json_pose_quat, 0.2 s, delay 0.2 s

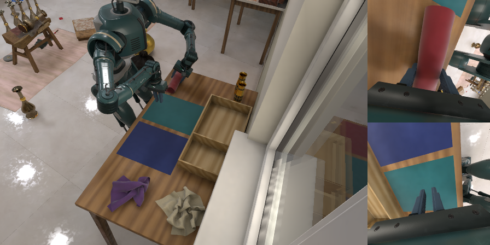R 319 -210 120, 17 -2 -99, -98 8 -17, 16. L 320 98 31, -37 1 -93, -93 3 37, 54. Base. Camera 694 -1137 1102, -15 63 -76, 95 31 6
{"right": {"position": [0.319, -0.210, 0.120], "rotation": [0.057, -0.676, 0.732, -0.065], "gripper": 0.016}, "left": {"position": [0.320, 0.098, 0.031], "rotation": [0.135, 0.682, -0.706, -0.136], "gripper": 0.054}, "base": [0.000, 0.000, 0.000]}

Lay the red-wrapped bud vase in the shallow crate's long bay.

{"left": {"gripper": 0.045}}
